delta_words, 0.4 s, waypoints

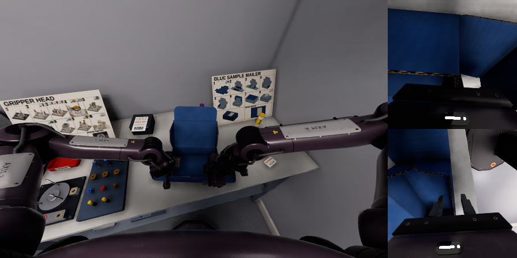R 46 548 207, -37 92 8, -4 7 -100, 41. L -108 605 320, 3 83 56, -100 0 5, 2. Base. Head 0 49. Camera 624, 0 75 66, 100 0 0

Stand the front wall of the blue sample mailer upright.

R left 1 up 88 away 40 tipnear 1 tipright 4 open 40 L down 7 tipaway 1 close 2 B500500500 E500500
